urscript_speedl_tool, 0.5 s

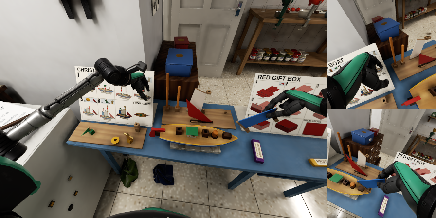R 361 358 313, -38 91 13, 11 -10 99, 0, tips 15 39 124, 24 52 126, 6 53 125, -10 42 56, -22 42 51. L -79 399 470, 34 94 -1, -12 4 -99, 27, tips 15 -17 124, 15 -74 126, 6 -43 74, -10 -40 66, -21 -39 60. Base. Head 12 45. Camera 631, -1 73 68, 100 1 0

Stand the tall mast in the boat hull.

speedl(in_tool([0.000, 0.000, 0.000, 0.00, 0.00, 0.00]), a=5) # right
rq_move(255) # right
set_thumb([0.000, 0.000, 0.000]) # right
set_index([0.000, 0.000, 0.000]) # right
set_middle([0.000, 0.000, 0.000]) # right
set_ring([0.000, 0.000, 0.000]) # right
set_little([0.000, 0.000, 0.000]) # right
speedl(in_tool([0.147, -0.169, -0.049, 0.00, -0.15, -0.02]), a=5) # left
rq_move(195) # left
set_thumb([0.000, -0.002, 0.000]) # left
set_index([0.000, -0.004, 0.000]) # left
set_middle([0.000, 0.000, 0.000]) # left
set_ring([0.000, 0.000, 0.000]) # left
set_little([0.000, 0.000, 0.000]) # left
set_base([0.000, 0.000, 0.000])
set_head([0.00, 0.00])
